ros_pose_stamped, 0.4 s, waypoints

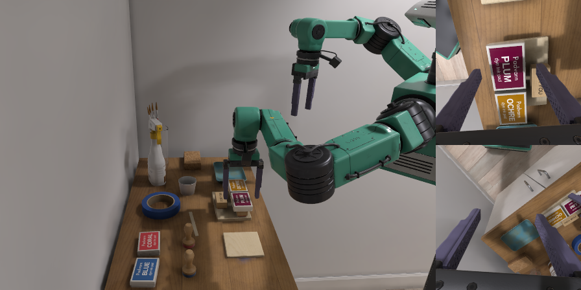R 390 35 284, 0 0 -100, 0 100 0, 80. L 429 273 69, 0 0 -100, 71 71 -1, 80. Camera -65 997 600, 58 -71 -40, -77 -64 3
right_pose: {position: {x: 0.3897, y: 0.0352, z: 0.2844}, orientation: {x: -0.001, y: -1.000, z: 0.000, w: 0.000}}
right_gripper: {position: 0.0800}
left_pose: {position: {x: 0.4287, y: 0.2725, z: 0.0693}, orientation: {x: -0.383, y: -0.924, z: 0.003, w: 0.001}}
left_gripper: {position: 0.0800}

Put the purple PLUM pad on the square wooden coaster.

right_pose: {position: {x: 0.3894, y: 0.0352, z: 0.2845}, orientation: {x: -0.001, y: -1.000, z: 0.000, w: 0.000}}
left_pose: {position: {x: 0.4280, y: 0.2729, z: 0.0519}, orientation: {x: -0.383, y: -0.924, z: 0.002, w: 0.000}}
